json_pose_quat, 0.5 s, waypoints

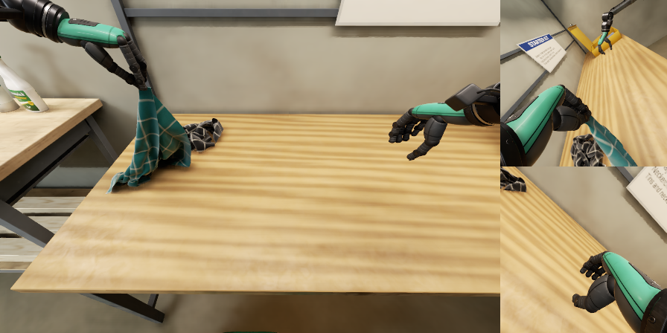R 503 -370 1016, 8 1 -100, 99 8 8, 45, tips 15 17 124, 21 77 125, 4 77 125, -13 77 122, -28 80 109. L 576 248 1136, 12 -30 -95, -23 92 -32, 0, tips 15 -47 124, 23 -52 126, 4 -44 124, -13 -47 122, -27 -49 110. Base. Head 0 35. Camera 152 0 1281, 73 0 -69, 0 -100 0
{"right": {"position": [0.503, -0.370, 1.016], "rotation": [0.025, 0.677, 0.735, 0.029], "gripper": 0.045, "thumb": [0.015, 0.017, 0.124], "index": [0.021, 0.077, 0.125], "middle": [0.004, 0.077, 0.125], "ring": [-0.013, 0.077, 0.122], "little": [-0.028, 0.080, 0.109]}, "left": {"position": [0.576, 0.248, 1.136], "rotation": [0.041, -0.126, 0.979, -0.157], "gripper": 0.000, "thumb": [0.015, -0.047, 0.124], "index": [0.023, -0.052, 0.126], "middle": [0.004, -0.044, 0.124], "ring": [-0.013, -0.047, 0.122], "little": [-0.027, -0.049, 0.110]}, "base": [0.000, 0.000, 0.000], "head": [-0.001, 0.609]}

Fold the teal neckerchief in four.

{"right": {"position": [0.502, -0.370, 1.017], "ring": [-0.013, 0.078, 0.122]}, "left": {"position": [0.578, 0.248, 1.195], "rotation": [0.062, -0.274, 0.938, -0.204], "thumb": [0.018, -0.066, 0.115], "index": [0.020, -0.039, 0.121], "middle": [0.005, -0.042, 0.123], "ring": [-0.013, -0.048, 0.122], "little": [-0.027, -0.048, 0.110]}, "head": [0.005, 0.594]}
